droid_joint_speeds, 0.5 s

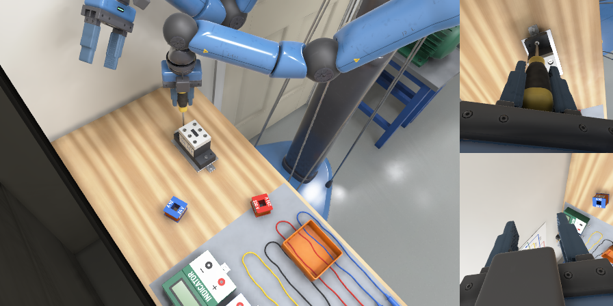R joints 20 20 116 34 -97 77, 609 -274 379, 66 35 -66, -70 -2 -71, 56. L joints -49 36 66 0 -101 103, 444 -212 185, 0 -1 -100, -81 59 -1, 30. Torso joints 840. Base. Camera 835 269 911, -43 -32 -85, -71 70 9

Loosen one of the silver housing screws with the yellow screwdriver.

[0.00, 0.00, 0.00, 0.00, 0.00, 0.00, 0.41, 0.00, 0.01, -0.02, 0.01, -0.01, -2.08, 1.00, 0.000, 0.000, 0.000, 0.000]
